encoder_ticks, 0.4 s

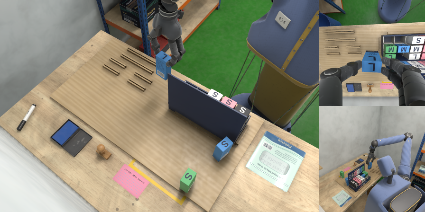R joints 141 42 -121 126 -72 26 69, 625 -215 1163, 12 1 -99, -18 98 -1, 49, tips 0 -37 177, 15 35 178, -15 35 178. Torso joints 647. Base. Camera 1016 327 1916, -28 -43 -86, -80 60 -5
3658,2522,675,3477,1231,2347,2832,49,0,-37,177,15,35,178,-15,35,178,647,0,0,2048

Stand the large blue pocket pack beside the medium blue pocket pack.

3636,2423,744,3498,1285,2357,2933,34,0,-29,175,15,28,177,-15,28,177,649,0,0,2048
